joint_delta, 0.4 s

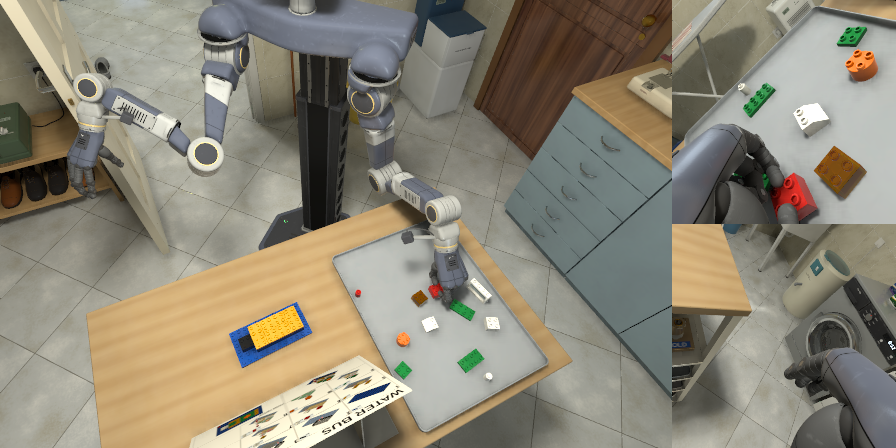R joints -8 64 64 103 -28 -108 -67, 471 -399 1041, 0 0 -100, 100 0 0, 96, tips 15 -12 123, 21 106 124, 4 106 125, -13 107 122, -28 104 102. L joints 81 18 -32 101 15 -78 -7, 372 534 891, 1 1 -100, -79 -62 -2, 7, tips 18 -31 106, 18 -63 107, 6 -43 69, -10 -40 61, -21 -40 55. Torso joints 619. Base. Camera 912 404 1845, -55 -18 -82, -36 93 4

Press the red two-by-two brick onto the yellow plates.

L453532468538545444490497t500497499i501503499m500499497r500499498l500499497 B500500500
